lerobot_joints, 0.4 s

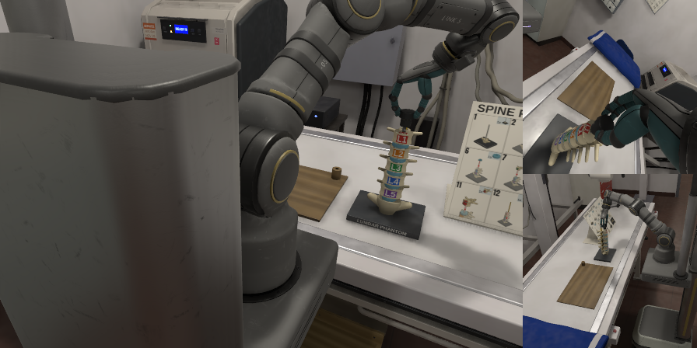R joints 6 45 -41 62 60 100 -119, 513 -131 280, 0 0 -100, 21 98 0, 24, tips 12 19 104, 21 55 105, 5 57 106. Torso joints 568. Base. Camera -280 -195 515, 78 41 -47, 47 -88 1
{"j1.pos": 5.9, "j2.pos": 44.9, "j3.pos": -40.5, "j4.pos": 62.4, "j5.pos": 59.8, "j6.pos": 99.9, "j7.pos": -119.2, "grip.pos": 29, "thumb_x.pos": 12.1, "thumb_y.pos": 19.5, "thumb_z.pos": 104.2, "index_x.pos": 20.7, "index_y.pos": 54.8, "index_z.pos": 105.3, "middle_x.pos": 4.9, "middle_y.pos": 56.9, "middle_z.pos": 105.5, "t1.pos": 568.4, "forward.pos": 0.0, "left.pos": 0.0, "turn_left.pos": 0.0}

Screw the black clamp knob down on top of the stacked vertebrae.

{"j1.pos": 5.8, "j2.pos": 45.2, "j3.pos": -40.3, "j4.pos": 63.2, "j5.pos": 59.7, "j6.pos": 99.1, "j7.pos": -119.8, "grip.pos": 12, "thumb_x.pos": 12.9, "thumb_y.pos": 35.5, "thumb_z.pos": 100.2, "index_x.pos": 19.4, "index_y.pos": 47.2, "index_z.pos": 103.3, "middle_x.pos": 5.4, "middle_y.pos": 48.1, "middle_z.pos": 102.0, "t1.pos": 568.4, "forward.pos": 0.0, "left.pos": 0.0, "turn_left.pos": 0.0}
